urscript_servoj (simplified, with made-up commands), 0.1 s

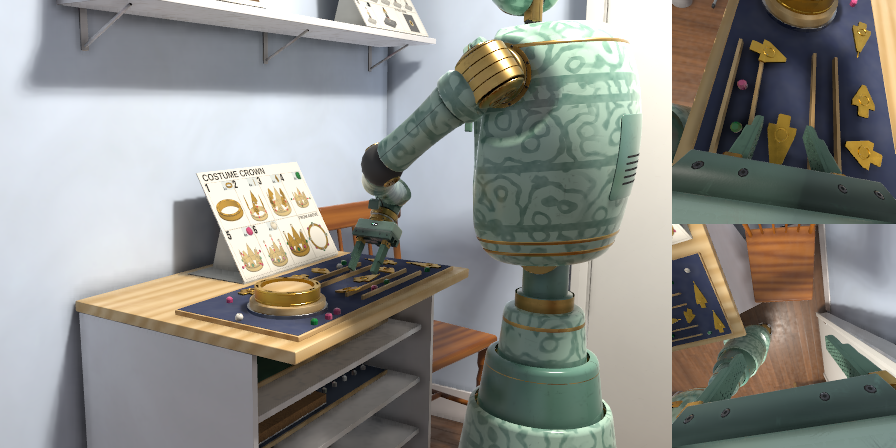R joints 49 86 -25 115 149 -140 82, 351 -448 370, 0 0 -100, 0 -100 0, 110. L joints 60 -4 -94 62 96 -138 29, 423 68 45, 5 60 -80, 100 -8 0, 56. Torso joints 371. Base. Camera -443 1532 438, 54 -83 -17, -84 -54 0
right: servoj([0.8617, 1.4933, -0.4301, 2.0099, 2.6064, -2.4425, 1.4385])
right: rq_move(0)
left: servoj([1.0417, -0.0654, -1.6352, 1.0822, 1.6781, -2.4081, 0.5087])
left: rq_move(125)
set_torso([0.371])
set_base([0.000, 0.000, 0.0000])

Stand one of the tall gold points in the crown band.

right: servoj([0.8621, 1.4931, -0.4303, 2.0103, 2.6069, -2.4432, 1.4396])
left: servoj([1.0159, -0.0589, -1.6353, 1.0601, 1.5972, -2.3396, 0.4444])
